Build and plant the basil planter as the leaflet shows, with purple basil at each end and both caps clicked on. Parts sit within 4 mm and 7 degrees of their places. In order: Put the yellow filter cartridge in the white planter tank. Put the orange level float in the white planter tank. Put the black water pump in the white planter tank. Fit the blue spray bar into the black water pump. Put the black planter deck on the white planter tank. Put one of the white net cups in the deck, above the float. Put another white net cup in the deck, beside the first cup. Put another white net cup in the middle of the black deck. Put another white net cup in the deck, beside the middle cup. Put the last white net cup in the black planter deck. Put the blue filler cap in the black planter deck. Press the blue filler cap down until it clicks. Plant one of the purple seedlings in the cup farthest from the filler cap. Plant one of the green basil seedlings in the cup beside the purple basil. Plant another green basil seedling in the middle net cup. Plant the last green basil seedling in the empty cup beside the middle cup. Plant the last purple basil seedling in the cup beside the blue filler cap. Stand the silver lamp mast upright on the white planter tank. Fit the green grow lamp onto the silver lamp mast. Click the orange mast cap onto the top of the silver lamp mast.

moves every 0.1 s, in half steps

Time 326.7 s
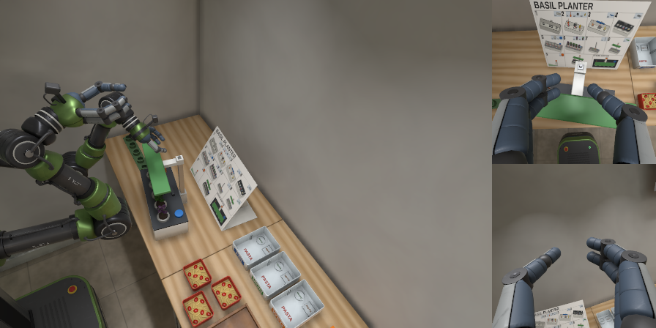C546 R440608401592478533536513408037t500472646i512526647m488526647e421704378 L440712474552579532545507411038t500528645i512473646m488473647e355736455

B535486532
B541484536
R495498497 B545483540
B549482544
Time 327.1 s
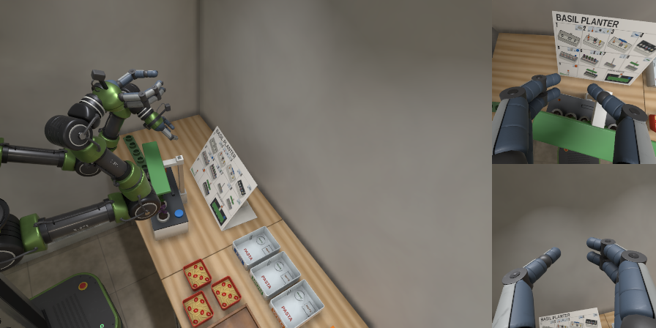C546 R456609423588478543546514412037t500472646i512526647m488526647e437704397 L447712495547580537554507416038t500528645i512473646m488473647e364736466

B551481546
B551481546
B551481546
B550482545
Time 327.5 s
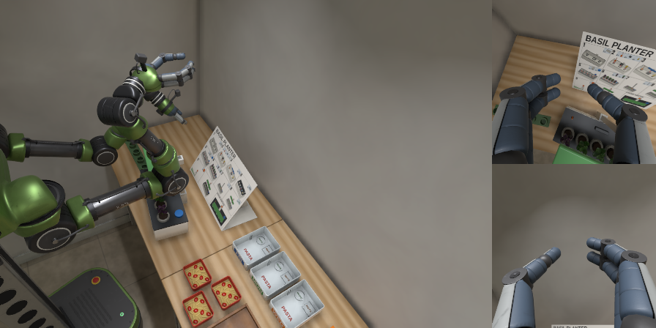C546 R470609452581478555558513420037t500472646i512526647m488526647e455704423 L452712522542580544565507425038t500528645i512473646m488473647e373736481

B547483542
L494498499 B542484538
B538485534
B532488529
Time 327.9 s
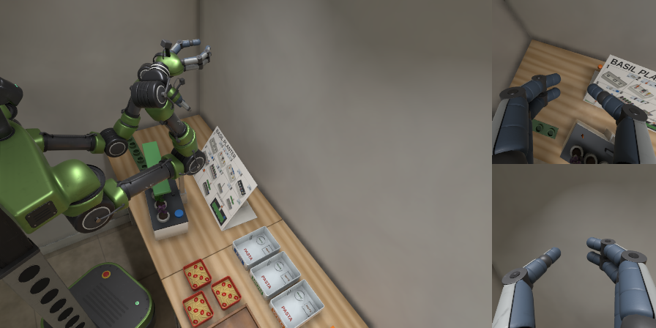C546 R479609477574478563567513427037t500472646i512526647m488526647e468703447 L452712544537580548573507432038t500528645i512473646m488473647e379736495

B525490523
B518493516
B510496510
B505499503
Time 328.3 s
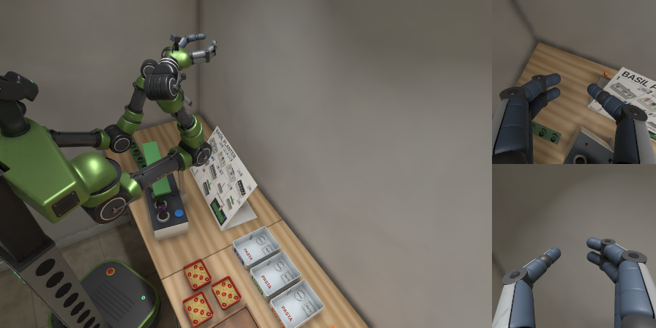C546 R481609486571478567570513430037t500472646i512526647m488526647e472703459 L452712552535580549576507436038t500528645i512473646m488473647e381736502

B507502497
B515505493
B525508489
B534510486
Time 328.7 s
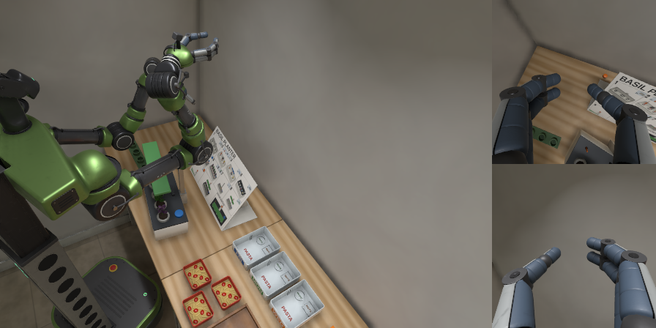C546 R484608489573478565568514428037t500472646i512526647m488526647e475704462 L457711556536579549575507434038t500528645i512473646m488473647e384736507

B541512483
B545514481
B548514479
B548514479
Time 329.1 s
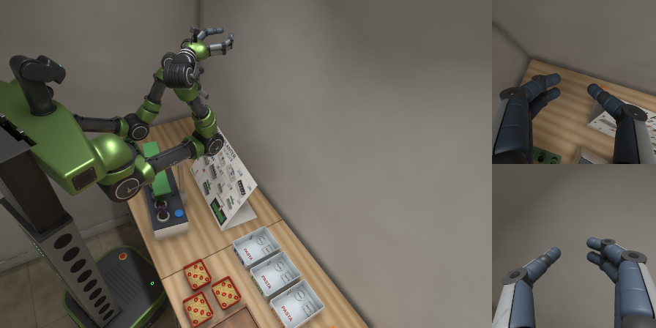C546 R496609503577478560564513424037t500472646i512526647m488526647e484704474 L472712571539580546571507429038t500528645i512473646m488473647e396736525

B546514480
B542513482
B537511484
B530509487
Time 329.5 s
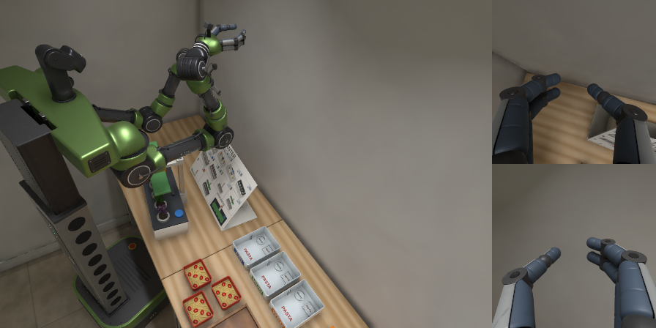C546 R506609513580478556560513421037t500472646i512526647m488526647e493703486 L486712582541580544567507426038t500528645i512473646m488473647e408736540

B522507490
B513504494
hold
hold
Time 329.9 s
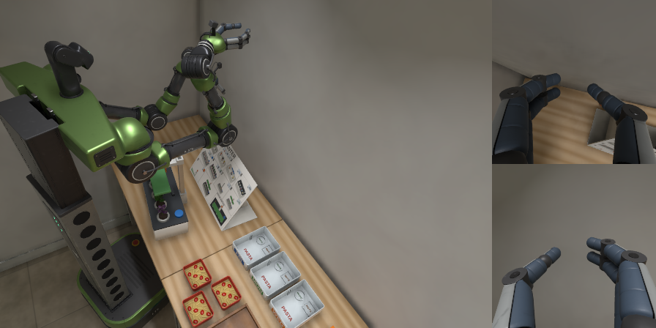C546 R509609515581478555558513420037t500472646i512526647m488526647e497703489 L490712585542580544566507425038t500528645i512473646m488473647e413736546

hold
hold
hold
R500500504 L501522498499504502500
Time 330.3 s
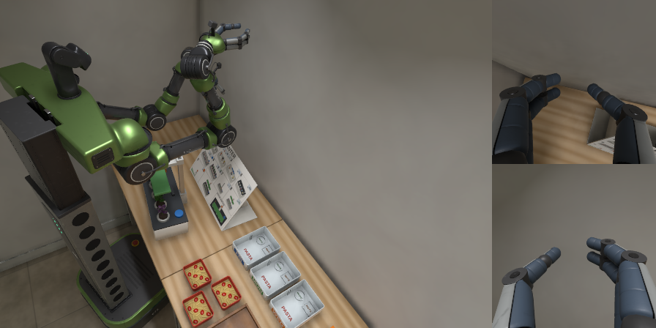C546 R509609515581478555558513420037t500472646i512526647m488526647e496703489 L490712584542580544566507425038t500528645i512473646m488473647e413736546

L499542488497508505500
L499574477495516509500
L501600469493520512500
R495498497 L503624465492526516500
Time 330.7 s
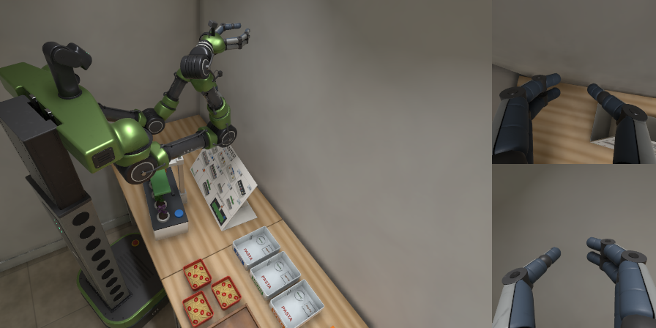C546 R509609514581478555558513420037t500472646i512526647m488526647e497703489 L490724581541583539559508420038t500528645i512473646m488473647e411741544

L505638464492528519500
L507644465492528520500
L507642465492528519500
L509632466491528518500
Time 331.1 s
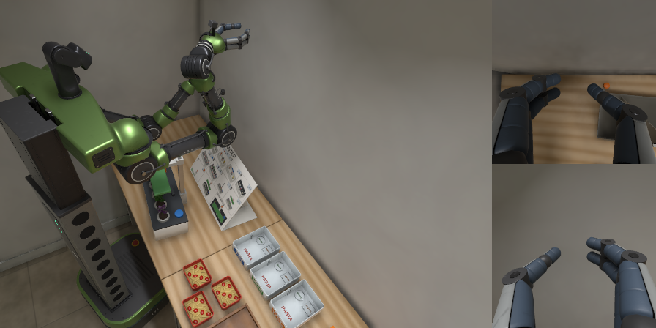C546 R509609515581478555558513420037t500472646i512526647m488526647e496703489 L492747576537588529545510411038t500528645i512473646m488473647e407749540

L508622468490526515500
L511614470489524512500
L512608473487522511500
L513606475487522511500
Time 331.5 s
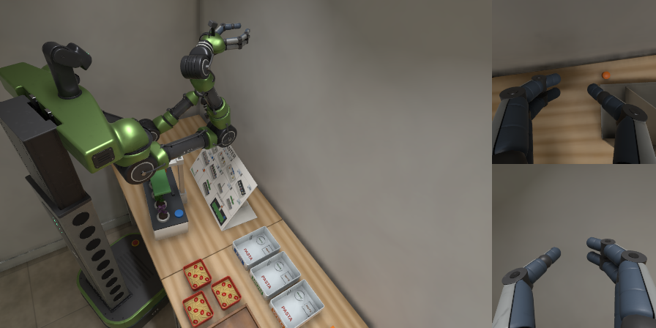C546 R509609515581478555558513420037t500472646i512526647m488526647e496703489 L494765571533592519532508406038t500528645i512473646m488473647e404753538

L515606476487522511500
L515604476487522511500
L515602476487522511500
L514590478488520510500
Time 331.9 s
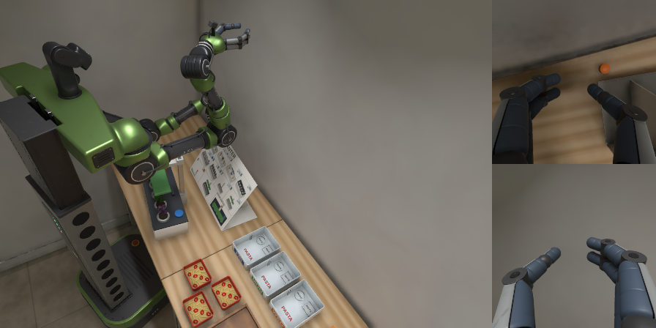C546 R509609515581478555558513420037t500472646i512526647m488526647e496703489 L497782567529595508520503402038t500528645i512473646m488473647e405753537

L512576481492516507500
L507548488494510503500
L501524494496506503500
hold
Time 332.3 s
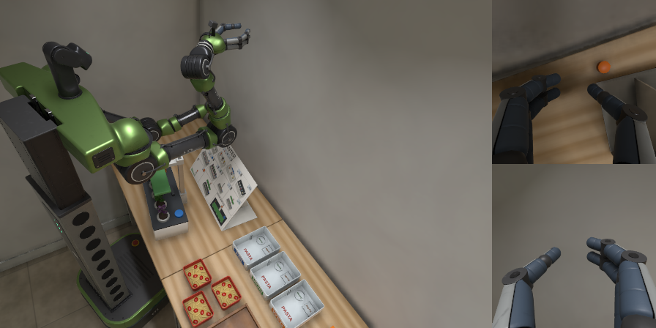C546 R509609515581478555558513420037t500472646i512526647m488526647e496703489 L498790565526596503514500401038t500528645i512473646m488473647e407751538

hold
hold
hold
L507506488501502498500
L518514475
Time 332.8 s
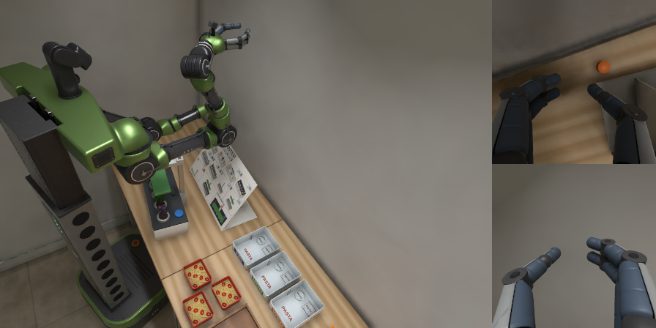C546 R509609515581478555558513420037t500472646i512526647m488526647e496703489 L499791564526596503513500401038t500528645i512473646m488473647e407750538

L527522462501504498500
L533526454500506500500
L534526452
L533526454500504500500
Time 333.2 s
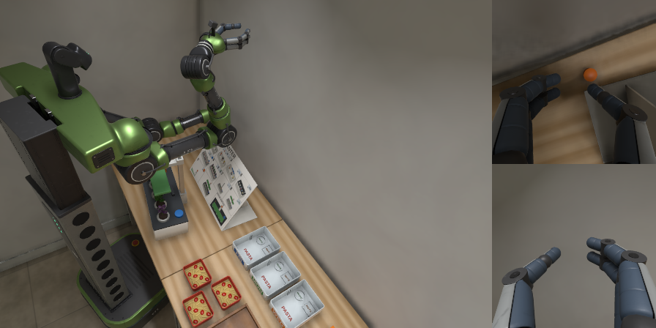C546 R509609515581478555558513420037t500472646i512526647m488526647e496703489 L504795557526596503511500401038t500528645i512473646m488473647e410749535

L529524459
L521522464501502498500
L514524473
L507526483
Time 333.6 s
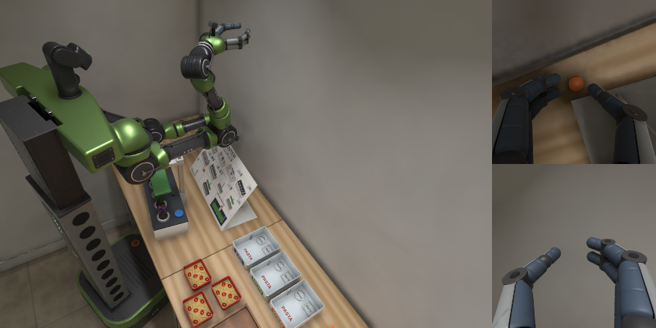C546 R509609515581478555558513420037t500472646i512526647m488526647e496703489 L508799552527596503510500400038t500528645i512473646m488473647e412747532

L503528490
L500526496
L499518497
hold
